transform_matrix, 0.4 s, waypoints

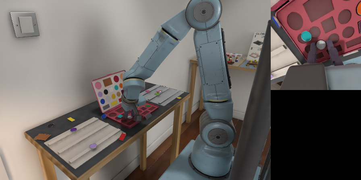R 411 106 24, 32 -12 -94, -26 -97 3, 28. Camera -72 631 441, 59 -71 -38, -77 -63 -1
matrix: 0.911 -0.256 0.322 0.411 -0.229 -0.966 -0.118 0.106 0.341 0.034 -0.939 0.024; gripper: 0.028

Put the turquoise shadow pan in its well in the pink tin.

matrix: 0.911 -0.257 0.323 0.411 -0.230 -0.966 -0.117 0.107 0.342 0.033 -0.939 0.026; gripper: 0.040
